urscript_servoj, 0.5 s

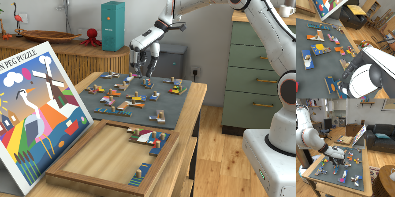R joints 61 43 68 16 84 -122, 498 -514 822, 0 0 -100, 92 38 0, 3, tips 21 49 177, 22 85 179, 9 62 105, -14 57 94, -30 55 84. Torso joints 364. Base. Camera 555 983 1301, -5 -93 -37, -100 4 3
servoj([1.0688, 0.7437, 1.1783, 0.2732, 1.4582, -2.1253])
rq_move(249)
set_thumb([0.021, 0.049, 0.177])
set_index([0.022, 0.085, 0.179])
set_middle([0.009, 0.062, 0.105])
set_ring([-0.014, 0.057, 0.094])
set_little([-0.030, 0.055, 0.084])
set_torso([0.364])
set_base([0.000, 0.000, 0.0000])

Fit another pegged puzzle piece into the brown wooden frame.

servoj([1.0695, 0.7688, 1.1826, 0.2864, 1.4377, -2.1441])
rq_move(250)
set_thumb([0.022, 0.048, 0.177])
set_little([-0.030, 0.056, 0.084])
